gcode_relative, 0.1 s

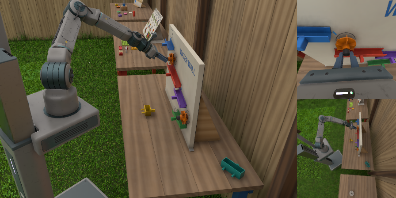R 741 -6 340, 65 -49 -58, -60 -80 -1, 21. Base. Camera -402 -986 967, 61 60 -52, 70 -71 2

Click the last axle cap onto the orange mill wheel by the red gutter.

G91 G1 X1.8 Y-2.3 Z0.5 A0.0 B0.0 C0.0 S0.3
M100 (base) -0.1 0.0 0.1
